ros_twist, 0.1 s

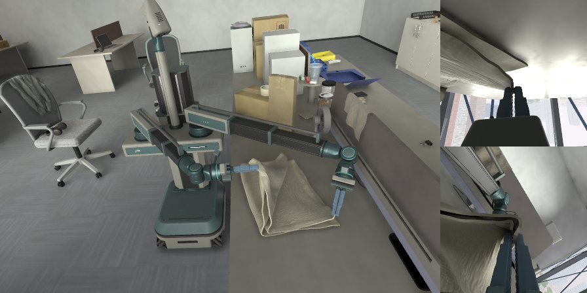R 599 467 210, -1 100 5, 61 -4 79, 5. L 706 757 56, 71 -38 -59, 41 91 -9, 3. Camera 1442 432 848, -84 -10 -53, -5 99 -10

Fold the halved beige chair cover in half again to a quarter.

right_twist: {linear: {x: 0.000, y: 0.000, z: 0.000}, angular: {x: 0.00, y: 0.00, z: 0.00}}
right_gripper: {position: 0.000}
left_twist: {linear: {x: 0.014, y: 0.013, z: -0.065}, angular: {x: 0.14, y: 0.32, z: 0.00}}
left_gripper: {position: 0.000}
